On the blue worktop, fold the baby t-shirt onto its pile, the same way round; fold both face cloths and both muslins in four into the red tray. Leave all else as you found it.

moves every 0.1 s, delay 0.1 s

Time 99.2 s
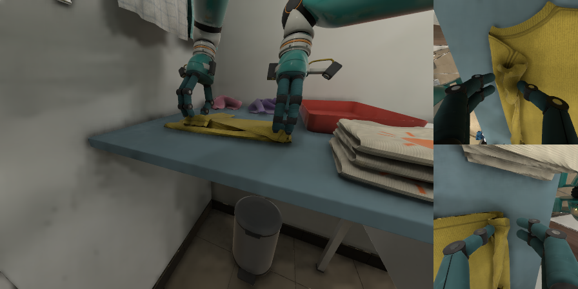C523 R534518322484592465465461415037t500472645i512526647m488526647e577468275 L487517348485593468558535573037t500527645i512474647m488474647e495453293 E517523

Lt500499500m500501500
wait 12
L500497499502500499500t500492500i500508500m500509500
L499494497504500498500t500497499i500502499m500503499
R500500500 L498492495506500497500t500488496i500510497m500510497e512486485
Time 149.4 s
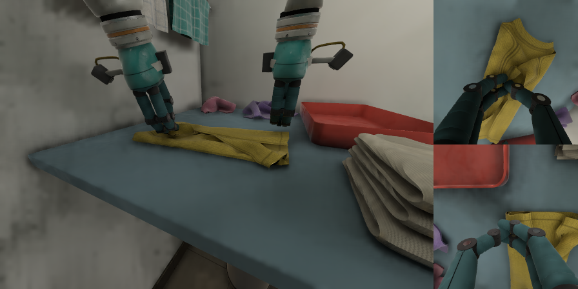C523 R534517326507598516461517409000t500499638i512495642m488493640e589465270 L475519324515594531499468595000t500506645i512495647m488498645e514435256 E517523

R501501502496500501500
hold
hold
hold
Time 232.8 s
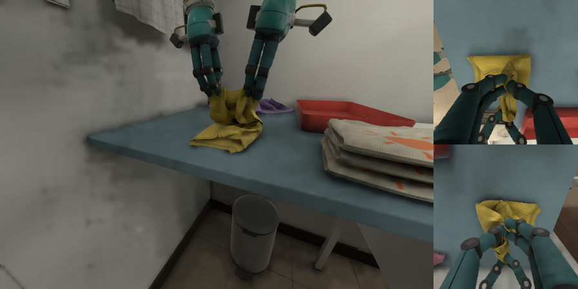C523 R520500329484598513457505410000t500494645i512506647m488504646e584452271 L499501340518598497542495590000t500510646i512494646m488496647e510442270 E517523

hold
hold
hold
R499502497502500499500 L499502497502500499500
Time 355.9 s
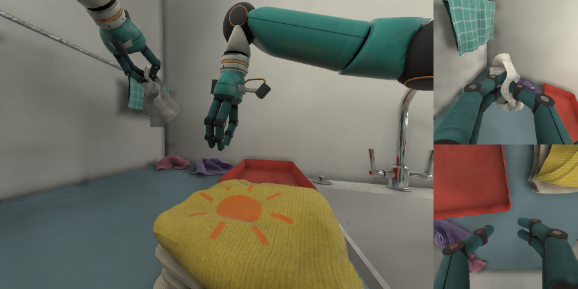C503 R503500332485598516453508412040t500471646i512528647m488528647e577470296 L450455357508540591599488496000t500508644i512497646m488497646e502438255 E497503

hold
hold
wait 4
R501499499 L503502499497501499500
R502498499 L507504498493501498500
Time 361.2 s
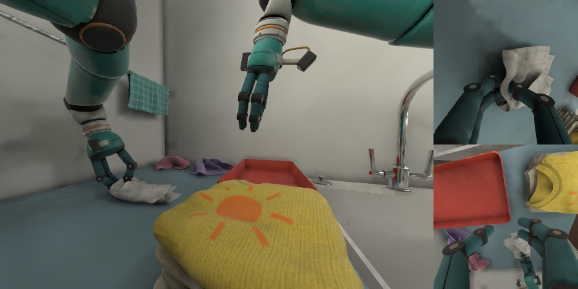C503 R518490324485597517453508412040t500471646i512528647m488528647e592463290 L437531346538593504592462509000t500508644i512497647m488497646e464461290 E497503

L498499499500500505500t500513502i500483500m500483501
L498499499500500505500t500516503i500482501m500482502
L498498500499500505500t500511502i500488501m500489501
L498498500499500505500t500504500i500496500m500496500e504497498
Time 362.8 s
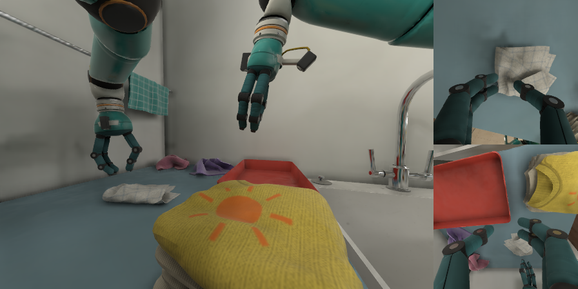C503 R518490324485597517453508412040t500471646i512528647m488528647e592463290 L436518346511599501599489509026t500522645i512479646m488479646e473457286 E497503

L512476505499500507500e508491494
L512481505499500505500
L510486505500500504500
L505493503
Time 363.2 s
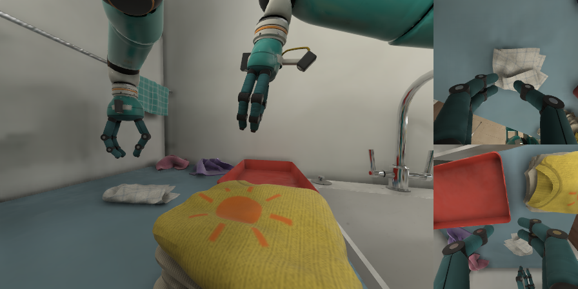C503 R518490324485597517453508412040t500471646i512528647m488528647e592463290 L441508348501600500600499509026t500522645i512479646m488479646e477454283 E497503

hold
hold
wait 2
L498505502t500498500i500501500m500501500
L495510504500502498500t500495499i500504499m500504499
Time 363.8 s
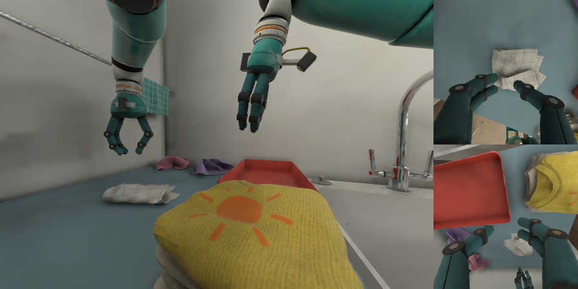C503 R518490324485597517453508412040t500471646i512528647m488528647e592463290 L441508348500600501600500509026t500522645i512479646m488479646e477454283 E497503

L491516506500503497500t500498500i500501500m500501500
L489520507500504497500t500501500
L489523508500505496500
L489522508500505496500i500499500
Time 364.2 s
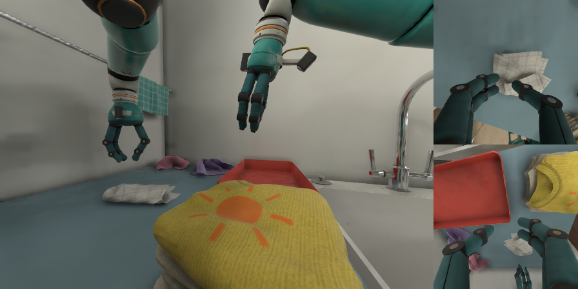C503 R518490324485597517453508412040t500471646i512528647m488528647e592463290 L437515351505600500600495504022t500520645i512481646m488481646e471458287 E497503

L489522508500504496500
L489521508500504496500e480507507
L491517507501503497500
L494512505501502498500
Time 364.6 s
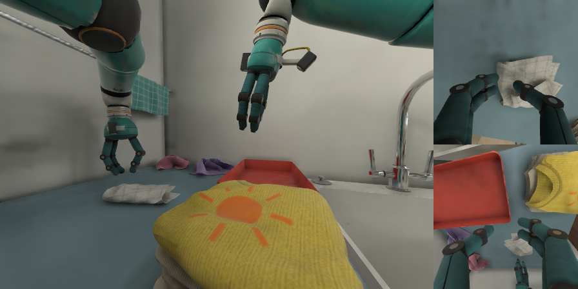C503 R518490324485597517453508412040t500471646i512528647m488528647e592463290 L433524355511599499599489498024t500521645i512480646m488481646e462461290 E497503

L497506502
hold
L500500500
hold
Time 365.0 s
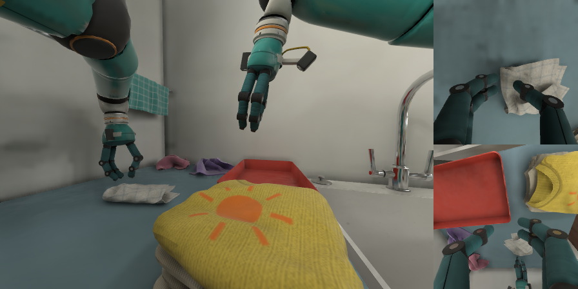C503 R518490324485597517453508412040t500471646i512528647m488528647e592463290 L432526355512599500599488497024t500521645i512480646m488481646e461462291 E497503

L500501500
L500504500
L500507500500500499500
L500512500
L500514500500500499500
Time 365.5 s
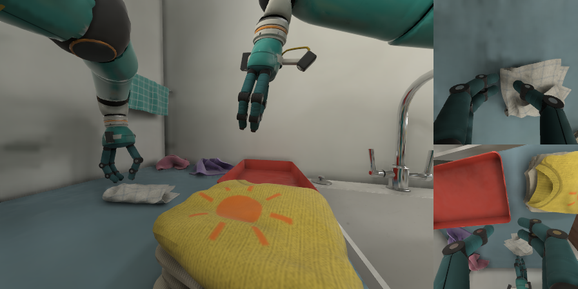C503 R518490324485597517453508412040t500471646i512528647m488528647e592463290 L432529355513599500599487497024t500521645i512480646m488481646e461463291 E497503

L501513500
L500509500500500499500
L500505500
hold
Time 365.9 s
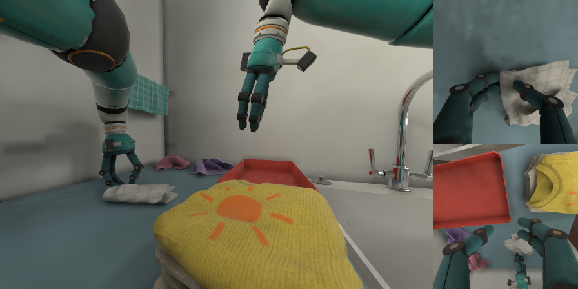C503 R518490324485597517453508412040t500471646i512528647m488528647e592463290 L432534355514599500599486497024t500521645i512480646m488481646e460466291 E497503

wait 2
Lt500496500i500504500m500504500
hold
Lt500496500i500504500m500504500
Lt500496500i500504500m500504500
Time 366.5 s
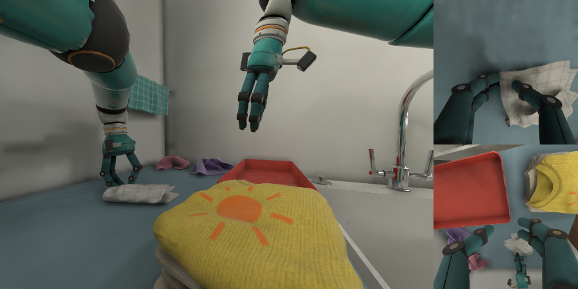C503 R518490324485597517453508412040t500471646i512528647m488528647e592463290 L432534355514599500599486497018t500518645i512483646m488483646e460466291 E497503

Lt500496500i500504500m500504500
Lt500496500i500504500m500504500
Lt500496500i500504500m500504500
Lt500496500i500504500m500504500
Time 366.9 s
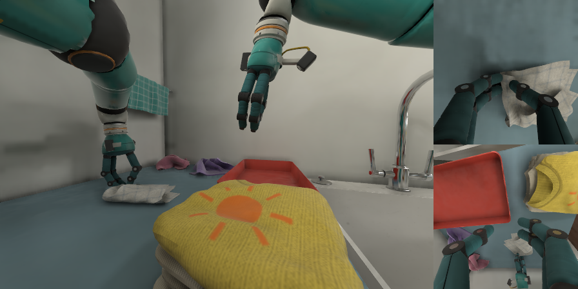C503 R518490324485597517453508412040t500471646i512528647m488528647e592463290 L432534355514599500599486497009t500514645i512487646m488487646e460466291 E497503

Lt500496500i500504500m500505500
Lt500496500i500504500m500505500
Lt500496500i500504500m500505500
Lt500496500i500505500m500505500
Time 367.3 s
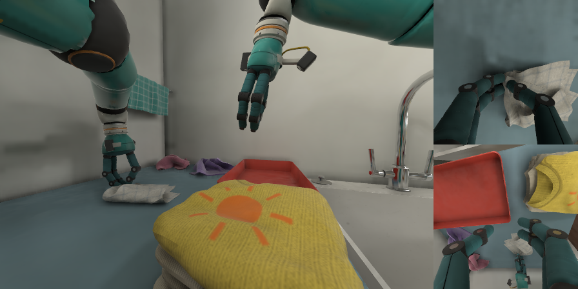C503 R518490324485597517453508412040t500471646i512528647m488528647e592463290 L432534355514599500599486497001t500510645i512491647m488492647e460466291 E497503

Lt500495500i500505500m500505500
Lt500495500i500505500m500506500
Lt500494499i500506499m500506499
Lt500493497i500506498m500507497
Lt500481490i500515493m500517492
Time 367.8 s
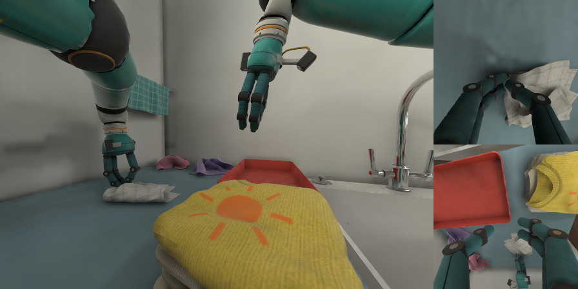C503 R518490324485597517453508412040t500471646i512528647m488528647e592463290 L432534355514599500599486497000t500507647i512495648m488494649e460466291 E497503

Lt500471482i500523487m500525486
Lt500469479i500525485m500527484
Li500524486
hold
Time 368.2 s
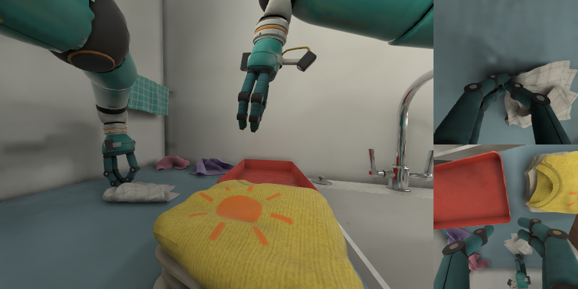C503 R518490324485597517453508412040t500471646i512528647m488528647e592463290 L432534355514599500599486497000t500505645i512497646m488496648e460466291 E497503

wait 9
L500494499
L500488498501500500500
L501480498503499501500
L502476497504498501500
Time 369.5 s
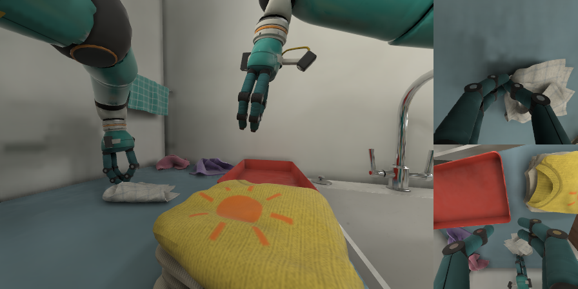C503 R518490324485597517453508412040t500471646i512528647m488528647e592463290 L432530355514599501599486497000t500505645i512498646m488496648e461465291 E497503

L503473496505498500500e515479492
L504474495505499500500
L505474495506499500500
L506475494506498500500
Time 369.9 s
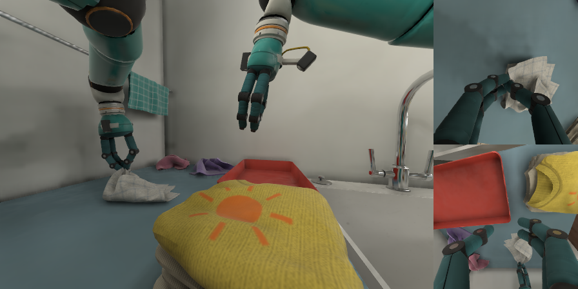C503 R518490324485597517453508412040t500471646i512528647m488528647e592463290 L433519353513599509599487498000t500505645i512498646m488496648e468457288 E497503

L508475493506498500500
L509475492506499500500
L510475492507499500500
L510475493507498500500t500471481e519485485
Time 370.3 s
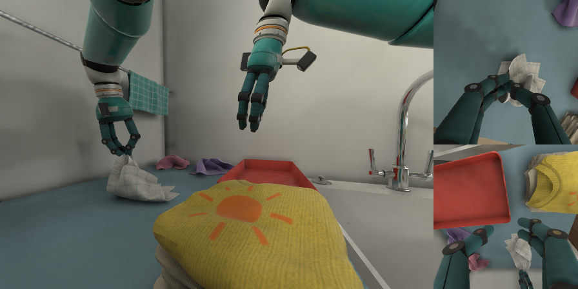C503 R518490324485597516453508412040t500471646i512528647m488528647e592463290 L436508351513597519599487499000t500505645i512498646m488496648e476451283 E497503

L511476493506498500500e517485485
L511476494506498500500
L511476496507498500500
L511477497507499500500
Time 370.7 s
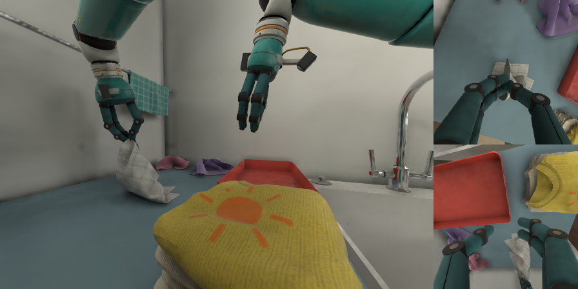C503 R518490324485597516453508412040t500471646i512528647m488528647e592463290 L442496348512594531599487501000t500505645i512498646m488496648e485445275 E497503

L512476498507499501500i500522487
L513476499506499501500
L515477501506499501500
L515477503507499501500e512493486
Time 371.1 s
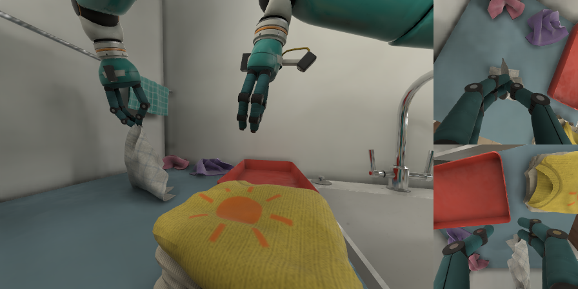C503 R518490324485597517453508412040t500471646i512528647m488528647e592463290 L446487347511591539599488501000t500505645i512498646m488496648e490443271 E497503

L515476504507500501500
L514477504507500501500
L513476505507499501500
L511476505507499501500
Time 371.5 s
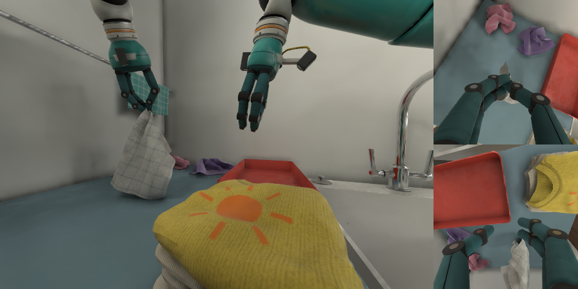C503 R518490324485597517453508412040t500471646i512528647m488528647e592463290 L453475350509586550599489501000t500504645i512499645m488496648e495440264 E497503

L508476505507499501500
L505476505508499501500
L502475506508500500500e501492494
L501475505509500499500e500490494
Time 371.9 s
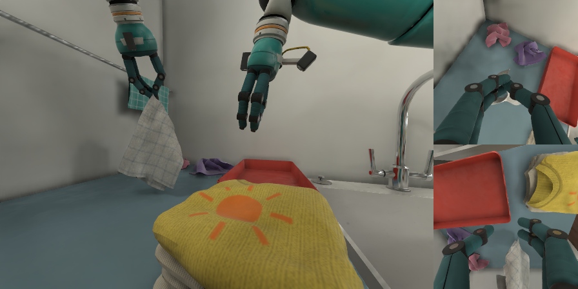C503 R518490324485597517453508412040t500471646i512528647m488528647e592463290 L456466352507581558600490501000t500504645i512499645m488496648e497439262 E497503

L500475505509500498500
L500476505509500499500
L500474506509500499500
L499475505509500499500
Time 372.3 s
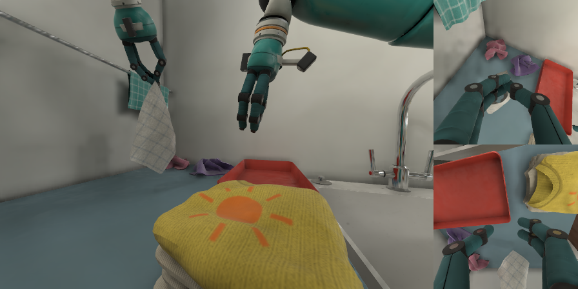C503 R518490324485597516453508412040t500471646i512528647m488528647e592463290 L456455354509572569599488499000t500504645i512499645m488496648e496435260 E497503

L498479504508500499500
L498485503506500499500
L499492502
hold
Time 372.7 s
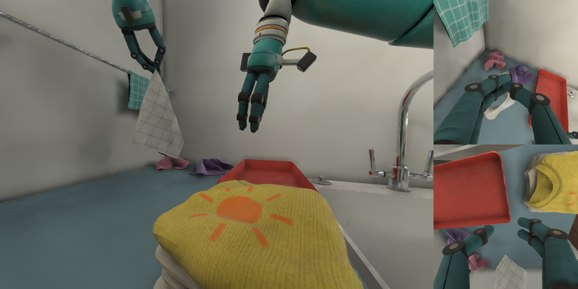C503 R518490324485597517453508412040t500471646i512528647m488528647e592463290 L455446356510565575599487498000t500504645i512499645m488496648e496433259 E497503

hold
hold
hold
hold
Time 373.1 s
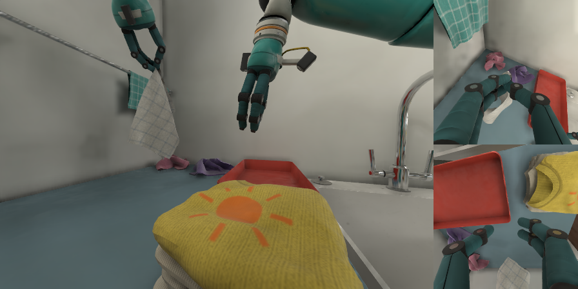C503 R518490324485597517453508412040t500471646i512528647m488528647e592463290 L455446356510565575599487498000t500504645i512499645m488496648e496433259 E497503

hold
hold
hold
hold
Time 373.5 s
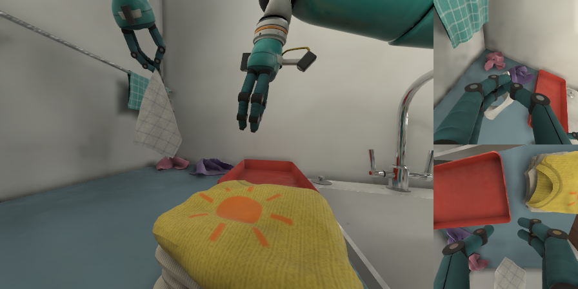C503 R518490324485597517453508412040t500471646i512528647m488528647e592463290 L455446356510565575599487498000t500504645i512499645m488496648e496433259 E497503

hold
hold
hold
hold
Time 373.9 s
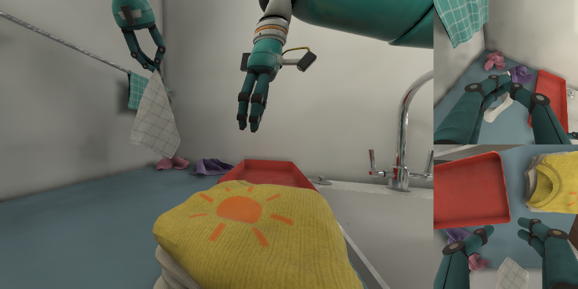C503 R518490324485597517453508412040t500471646i512528647m488528647e592463290 L455446356510565575599487498000t500504645i512499645m488496648e496433259 E497503

hold
hold
hold
hold
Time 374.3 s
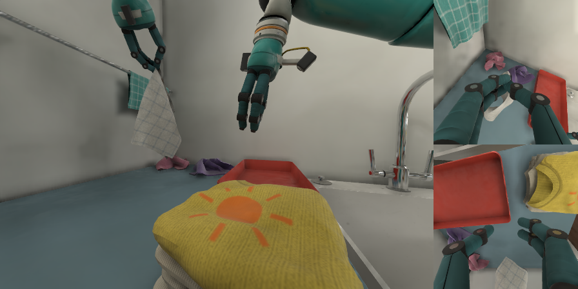C503 R518490324485597517453508412040t500471646i512528647m488528647e592463290 L456446356510565575599487498000t500504645i512499645m488496648e496433259 E497503

hold
hold
hold
hold
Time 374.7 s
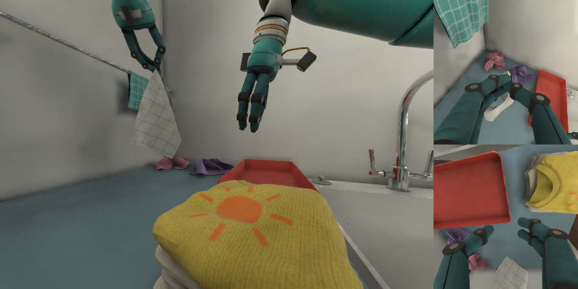C503 R518490324485597517453508412040t500471646i512528647m488528647e592463290 L455446356510565575599487498000t500504645i512499645m488496648e496433259 E497503

hold
hold
hold
hold
hold
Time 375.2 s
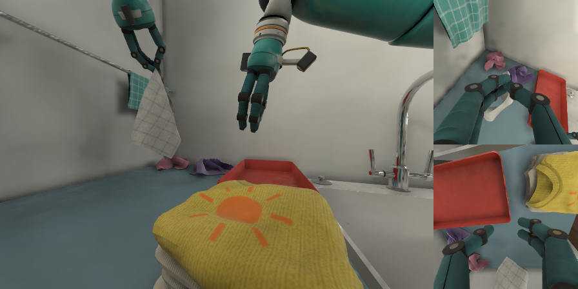C503 R518490324485597517453508412040t500471646i512528647m488528647e592463290 L455446356510565575599487498000t500504645i512499645m488496648e496433259 E497503

hold
R497499502501502501500 L500500500499498498500
R494497503502504503500 L500499500498496496500
R491495504504506504500 L500498500497493493500
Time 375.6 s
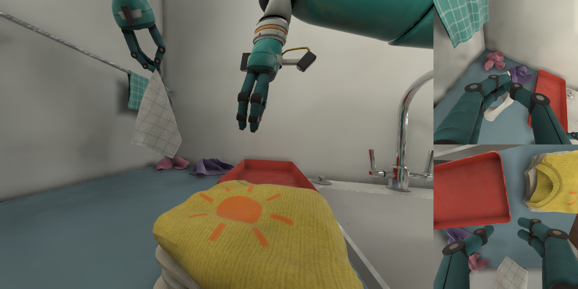C503 R517490324484597518451508413040t500471646i512528647m488528647e592463290 L456446356510566575599485500000t500504645i512499645m488496648e495433260 E497503

R489495505506507505500 L500498500496492491500e495493500
R487495505506507506500 L500497500495491491500
R487495505506508506500 L500497500495491491500
R487494505506508506500 L499497501496491490500
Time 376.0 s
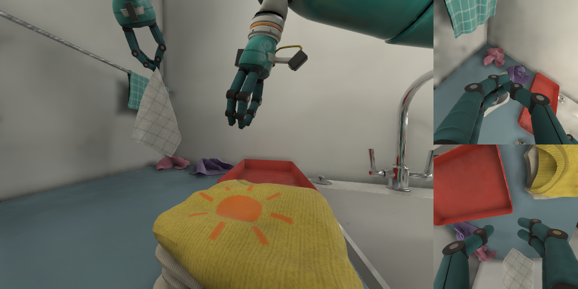C503 R513488326480594526443510419040t500471646i512528647m488528647e591463291 L456445356510569572596475512000t500504645i512499645m488496648e494431260 E497503

R486496504506508506500 L499498501496491490500
R485497503506508506500 L500499500495491490500
R485498502506508505500 L500498500495491491500
R485498502506507505500 L500498501495491491500
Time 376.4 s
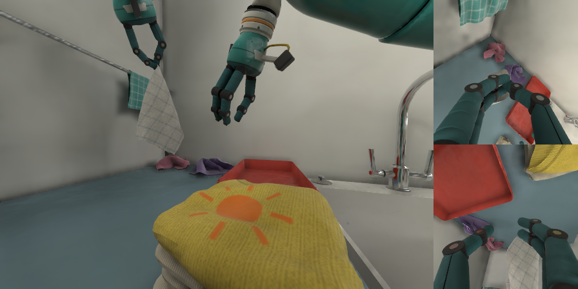C503 R506485329476589539431512429040t500471646i512528647m488528647e588463292 L455444356510573568588461529000t500504645i512499645m488497647e491429262 E497503

R485499503506507506500 L500498501495491491500
R485500503506506508500 L499498500496490491500
R484500501507505509500 L500497500496490491500
R484500500507504509500 L500497500495490492500
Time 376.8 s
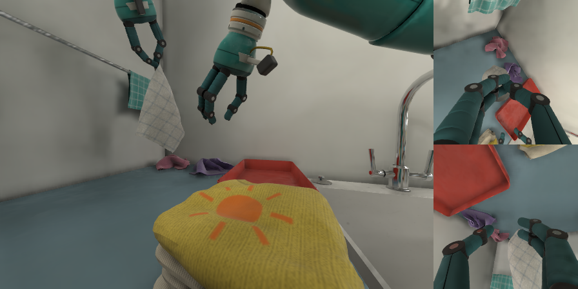C503 R501485330473583548424512436040t500471646i512528647m488528647e586464293 L455444356511576564578454542000t500504645i512498646m488497647e489428263 E497503

R483501499507504509500 L500497500495490492500
R482501498507504508500 L500498501495490492500e493495501
R482501497507504508500 L500498501495489492500
R481501496507504509500 L500497500496489492500
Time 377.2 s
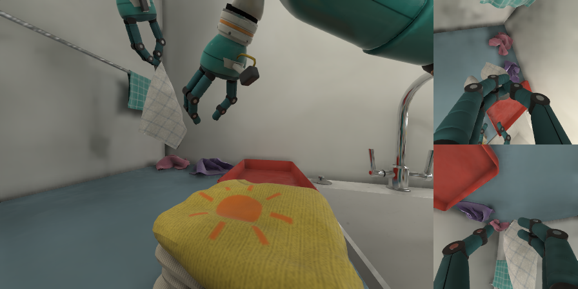C503 R492485330466572560418508444040t500471646i512528647m488528647e582468295 L455442357511580559563449558000t500504645i512498646m488498647e485426264 E497503

R481501495507504509500 L500498500496490492500
R481501495507504509500 L500498500495490491500
R481501494507504509500e487506503 L499498500495490492500
R484501495506503507500 L499498500496492494500
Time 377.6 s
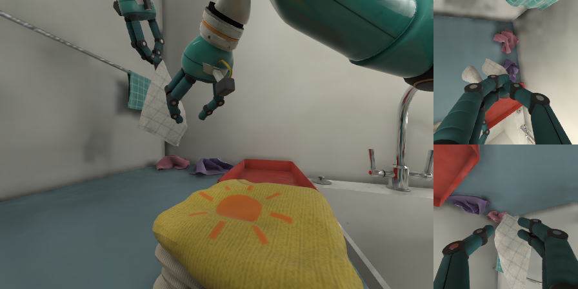C503 R485485329462562568414503449040t500471646i512528647m488528647e578471296 L455441356511582555549447569000t500504645i512498646m488499647e482425266 E497503

R488500496505502505500 L500499500498494495500m500522486
R494500498 L501500501499497497500
hold
L500500500
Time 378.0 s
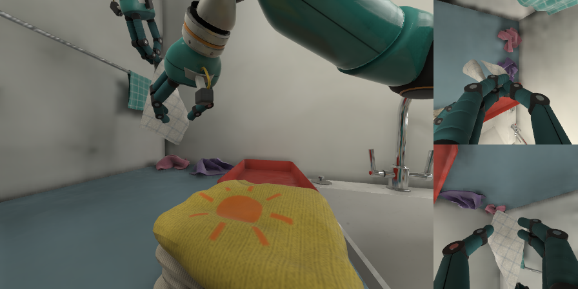C503 R479485327460554574412500452040t500471646i512528647m488528647e574473297 L456441357513584553538447575000t500504645i512498646m488500646e480424267 E497503

hold
L500500500500499500500
hold
hold
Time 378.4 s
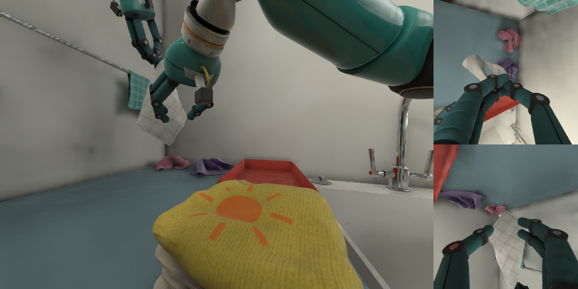C503 R479485327460554574412500452040t500471646i512528647m488528647e574473297 L455441357512584553538447576000t500504645i512498646m488500646e480424267 E497503

R501501500
hold
hold
hold
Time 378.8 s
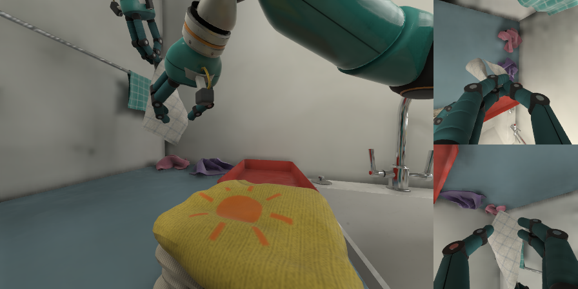C503 R479485327460554574412500452040t500471646i512528647m488528647e574473297 L455441357512584553538447576000t500504645i512498646m488500646e480424267 E497503

hold
hold
hold
hold
